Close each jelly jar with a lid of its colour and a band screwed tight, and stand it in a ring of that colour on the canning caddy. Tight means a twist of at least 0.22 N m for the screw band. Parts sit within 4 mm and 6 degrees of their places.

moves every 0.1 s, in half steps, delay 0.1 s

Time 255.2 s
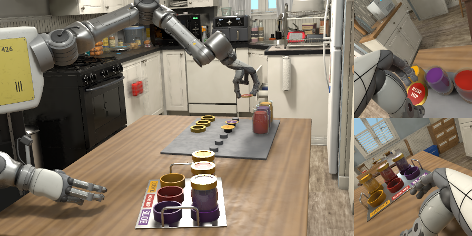C515 R436610503567547558566500425076t511505634i526597635m507597635r489544571e297587493 L563584650502600501410502456049t513482634i526418635m507418635r489456567e469501684

L533492397500510500500
L521506429500508498500
L512512458e522516465
L503512486
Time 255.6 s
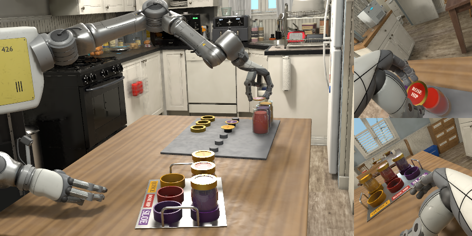C515 R436610503567547558566500425076t511505634i526597635m507597635r489544571e297587493 L569585633502600501408502461049t513482634i526418635m507418635r489456567e476507675

L498504498
hold
hold
L500516500500502500500
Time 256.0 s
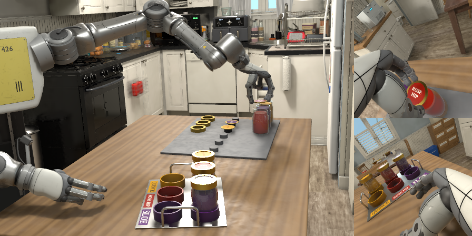C515 R436610503567547558566500425076t511505634i526597635m507597635r489544571e297587493 L570586632502600501408502461049t513482634i526418635m507418635r489456567e476507674

L502536502502502500500
L500538502
L498528502t500497500i499501500m500502500
L496514502t500499500i500501500m500501500
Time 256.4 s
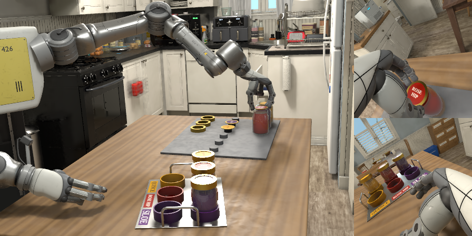C515 R436610503567547558566500425076t511505634i526597635m507597635r489544571e297587493 L570594633502600502408503461049t513482634i526418635m507418635r489456567e478509672

L496504500t500501500i500499500m500499500
hold
Lt500501500i500499500m500498500
Lt500501500i500498500
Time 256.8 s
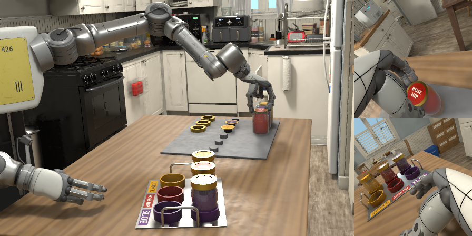C515 R436610503567547558566500425076t511505634i526597635m507597635r489544571e297587493 L570595633502600502408503461053t513484634i526416635m507416635r489456567e478510672

Lt500503500i500497500m500497500
Lt499505500i500494500m500495500r500500501
Lt499503500m500495500r500500503
L496496502r500501504
hold
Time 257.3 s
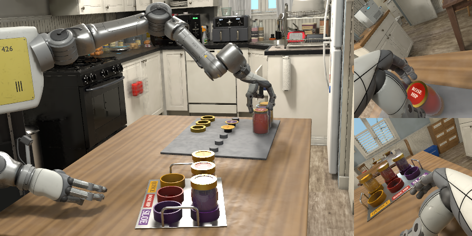C515 R436610503567547558566500425076t511505634i526597635m507597635r489544571e297587493 L570595633502600502408503461061t512488634i526411635m507411635r489456569e478510672

L496496502
Lr500500501
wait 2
L498474502
L490454504t500501500i500498500m500499500
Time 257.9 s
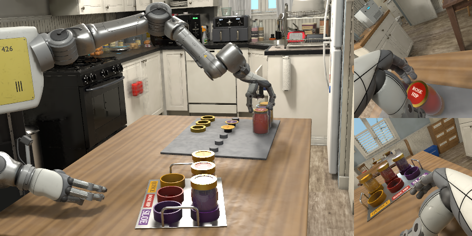C515 R436610503567547558566500425076t511505634i526597635m507597635r489544571e297587493 L570593633502600502408503462061t512488634i526411635m507410635r489457571e477509673

L457460514t499504500i500495500m500496500
L421478527500502502500
L398494536500504502500
L388504539498504502500
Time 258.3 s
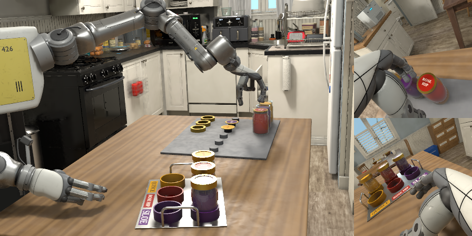C515 R436610503567547558566500425076t511505634i526597635m507597635r489544571e297587493 L556588637502600502407503463069t512491634i526406635m507407635r489457571e470501683

L386512539498504504500
L386516539498506504500
L388520537e450470544
L388522537500504504500e452476538
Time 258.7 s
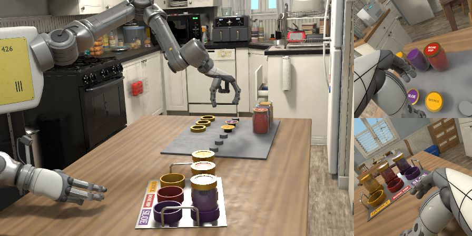C515 R436610503567547558566500425076t511505634i526597635m507597635r489544571e297587493 L533591645502600501406502466069t512492634i526406635m507407635r489457571e458493694

L392530535498504504500
L400540534498504504500
L431542525
L463540512500502502500
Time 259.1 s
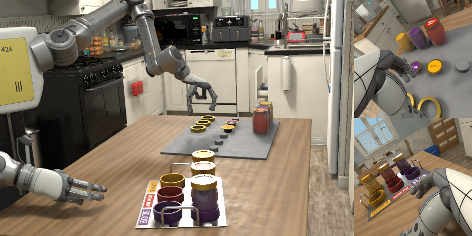C515 R436610503567547558566500425076t511505634i526597635m507597635r489544571e297587493 L513599651501600500405501468070t512492634i526406635m507407635r489457571e451489698

L484530505500502502500
L494516502
hold
hold
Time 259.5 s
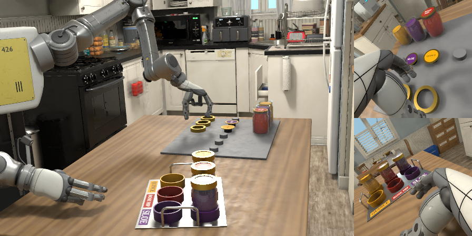C515 R436610503567547558566500425076t511505634i526597635m507597635r489544571e297587493 L512603652500600500405500469070t512492634i526406635m507407635r489457571e452490698

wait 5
L498498500
hold
hold
hold
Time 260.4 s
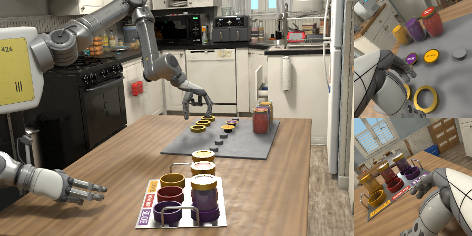C515 R436610503567547558566500425076t511505634i526597635m507597635r489544571e297587493 L512603652500600500405500469070t512492634i526406635m507407635r489457571e453490697

L498512502
L498526502
L498536500
L500538500
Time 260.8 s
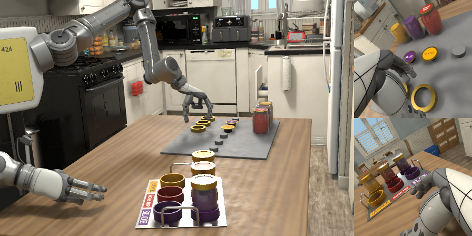C515 R436610503567547558566500425076t511505634i526597635m507597635r489544571e297587493 L512608652500600500405500469070t512492634i526406635m507407635r489457571e456493696

L498534500
L496524502t500498500i500503500m500502500
L496514502t501494500i500506500m500505500
Lt501491500i500510500m500509500
